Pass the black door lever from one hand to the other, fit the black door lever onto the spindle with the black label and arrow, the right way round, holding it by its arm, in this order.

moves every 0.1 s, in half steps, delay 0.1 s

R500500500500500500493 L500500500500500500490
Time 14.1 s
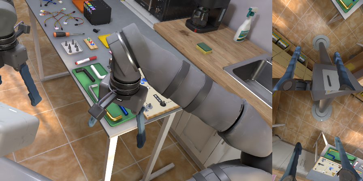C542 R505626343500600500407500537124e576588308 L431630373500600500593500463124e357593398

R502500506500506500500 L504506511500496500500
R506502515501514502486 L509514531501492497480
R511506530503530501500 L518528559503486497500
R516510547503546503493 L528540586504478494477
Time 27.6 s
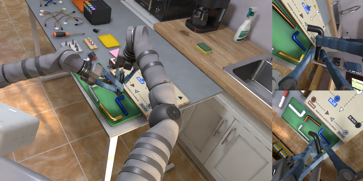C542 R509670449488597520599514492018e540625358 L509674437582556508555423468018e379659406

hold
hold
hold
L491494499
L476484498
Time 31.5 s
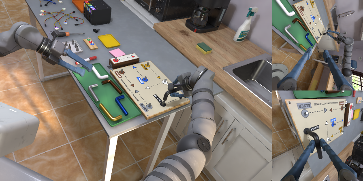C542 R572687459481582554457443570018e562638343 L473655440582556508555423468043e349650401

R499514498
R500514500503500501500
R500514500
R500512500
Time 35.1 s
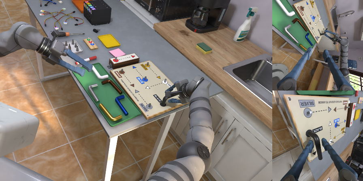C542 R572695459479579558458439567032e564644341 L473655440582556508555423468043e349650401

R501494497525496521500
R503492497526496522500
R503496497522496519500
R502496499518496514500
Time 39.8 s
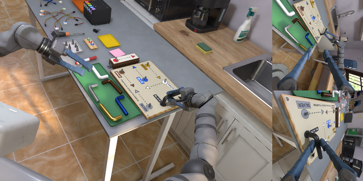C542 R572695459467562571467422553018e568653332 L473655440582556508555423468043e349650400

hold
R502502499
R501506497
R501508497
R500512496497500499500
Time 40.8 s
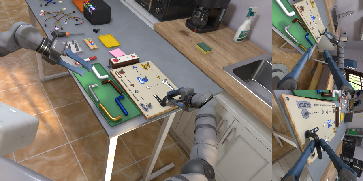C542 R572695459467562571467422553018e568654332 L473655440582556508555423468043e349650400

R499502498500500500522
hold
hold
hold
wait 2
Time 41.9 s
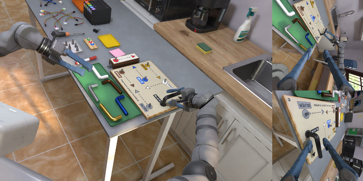C542 R573694457467562571467422553040e570653330 L473655440582556508555423468043e349650400

R523414448
R522408451
R517420459
R514438469
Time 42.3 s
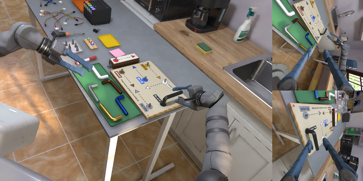C542 R577681449468562572467422553040e577650322 L473655440583556508555423468043e349650400

R508462482
hold
hold
hold
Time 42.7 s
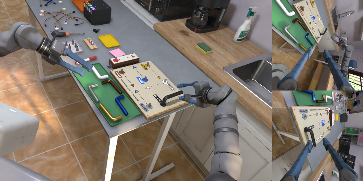C542 R578673445468562571467422553040e580646319 L473655440583556508555423468043e349650400

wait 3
R498502501
R498504501
hold
R500502500
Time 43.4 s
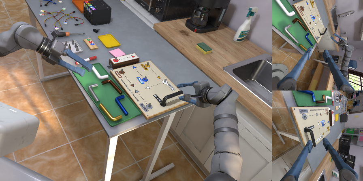C542 R578673445467562571467422553040e579646319 L473655440582556508555423468043e349650401

hold
hold
hold
hold
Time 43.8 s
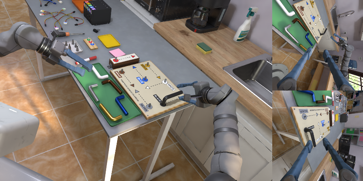C542 R578674445467562571467422553040e579647319 L473655440582556508555423468043e349650401

hold
hold
hold
hold
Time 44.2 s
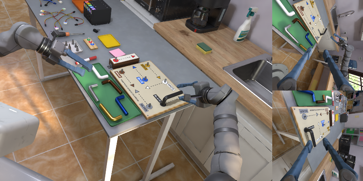C542 R578674445467562571467422553040e579647319 L473655440582556508555423468043e349650401

done
